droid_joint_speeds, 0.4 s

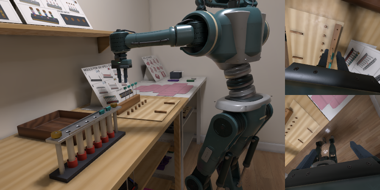R joints 143 49 -112 110 -52 97 -123, 361 -208 423, 0 0 -100, 0 -100 0, 110. L joints 86 52 -86 87 88 -91 -25, 511 309 188, -1 0 -100, 86 51 -1, 27. Torso joints 457. Base. Camera -526 937 377, 78 -58 -23, -60 -80 -5

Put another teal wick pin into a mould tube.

[0.00, 0.00, 0.00, 0.00, 0.00, 0.00, 0.00, 0.00, -0.07, -0.26, -0.01, -0.27, -0.07, 0.07, 0.00, 0.76, 0.000, 0.000, 0.000, 0.000]
